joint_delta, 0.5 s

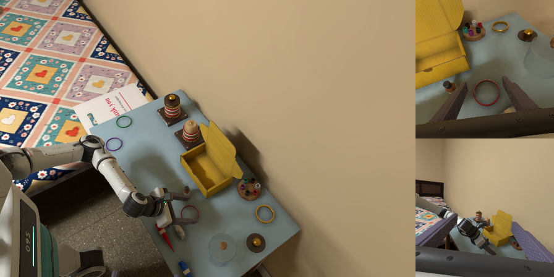R joints 24 26 25 128 -75 87 -20, 394 -165 1126, 36 93 -7, 93 -36 0, 128. L joints 54 25 -70 105 -164 84 70, 582 85 806, 71 1 -71, 2 -100 0, 83. Torso joints 291. Base. Camera 438 -319 1871, 24 53 -81, 94 -32 7

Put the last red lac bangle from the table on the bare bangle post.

L521510433475500454551500
